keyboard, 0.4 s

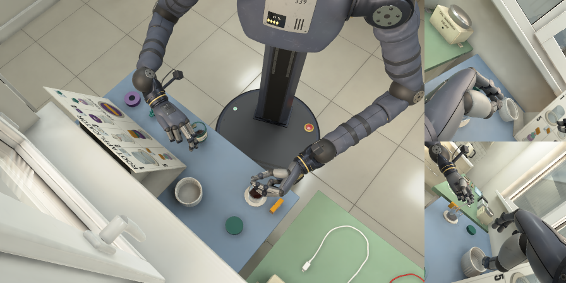R -130 972 443, 21 82 -53, 60 -54 -59, 60, tips 15 9 125, 23 85 126, 7 84 125, -10 40 66, -21 39 60. L 77 1018 330, -99 11 12, 10 -17 98, 0, tips 15 -41 124, 24 -52 126, 7 -52 125, -10 -43 56, -22 -42 51. Base. Camera 1144, -5 91 41, 100 5 0

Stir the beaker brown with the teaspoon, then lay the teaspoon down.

L> d2 s18 index -1 1 -1
